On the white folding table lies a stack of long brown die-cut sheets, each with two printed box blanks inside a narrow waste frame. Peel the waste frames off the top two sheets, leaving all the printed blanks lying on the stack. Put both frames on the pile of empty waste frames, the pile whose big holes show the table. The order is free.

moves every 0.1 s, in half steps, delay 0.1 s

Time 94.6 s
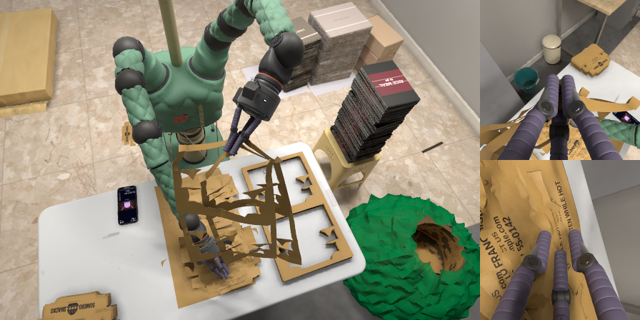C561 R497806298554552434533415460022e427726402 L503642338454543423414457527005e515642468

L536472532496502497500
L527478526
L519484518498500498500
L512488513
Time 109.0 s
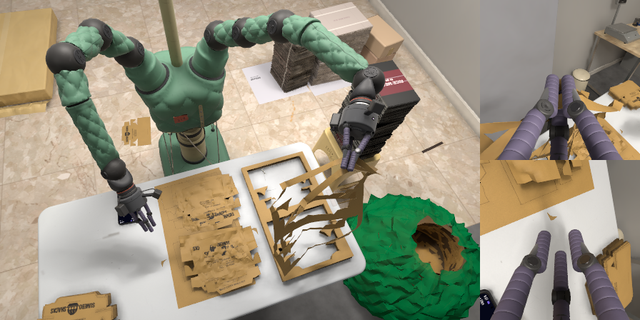C561 R430773332541572444543431442023e381663419 L567655335467514407419445520005e538661463

hold
hold
hold
hold
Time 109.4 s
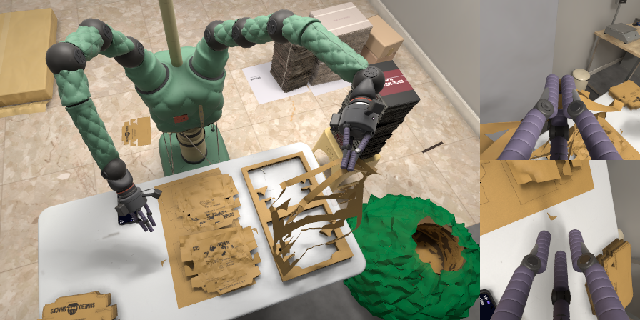C561 R430773332541572444543431442023e381663419 L567655335467514407419445520005e538661463

hold
hold
hold
hold
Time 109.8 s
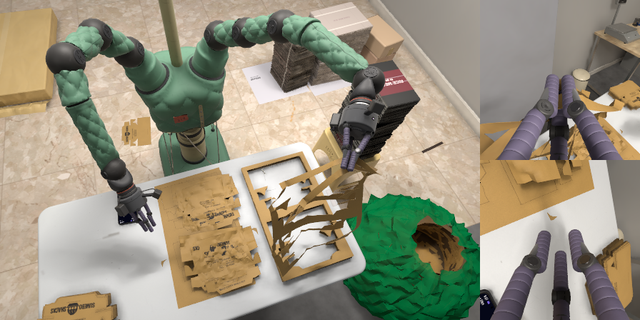C561 R430773332541572444543431442023e381663419 L567655335467514407419445520005e538661463

L497498505
R500498502e502500488 Le502494498
Re503498486 Le502484500
Re503496484 Le504476501
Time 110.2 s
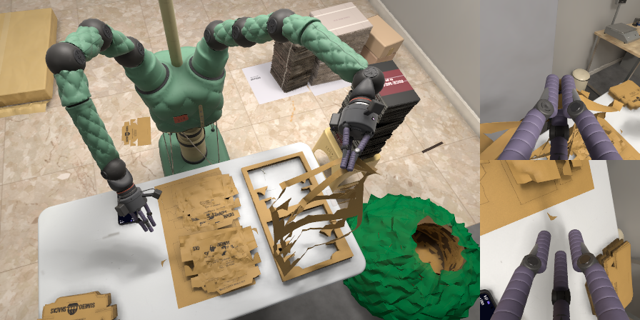C561 R430773332541572444543431442023e381663419 L567655335467514407419445520005e538660464

R498498502500500500500e505498487 Le504472501
Re505498487 Le506466501
Re507496487 Le506462501
Re507494485 Le506458501
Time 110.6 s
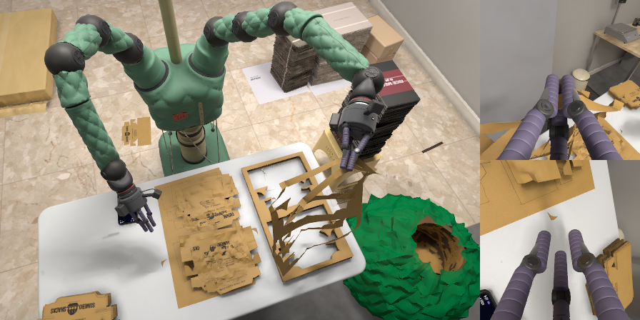C561 R430773332541572445543431442023e381661417 L567655335467514407419445520005e539654465

Re508494483 Le506456499
Re508494483 L498500502e508454500
Re508494483 Le509452498
Re508494483 Le509452498
